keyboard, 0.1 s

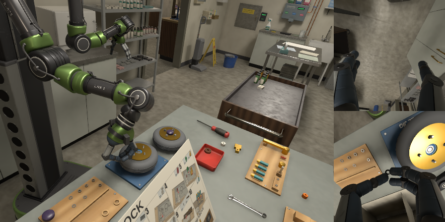R -98 544 560, 1 100 0, 79 0 62, 1, tips 0 -10 129, 12 9 131, -12 6 129. L -275 454 1491, 7 99 12, -92 1 40, 126, tips 0 75 145, 12 -74 147, -12 -74 147. Base. Camera 648, 6 50 86, 99 -12 0

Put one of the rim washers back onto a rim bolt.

R> d17 w14 q2 x1
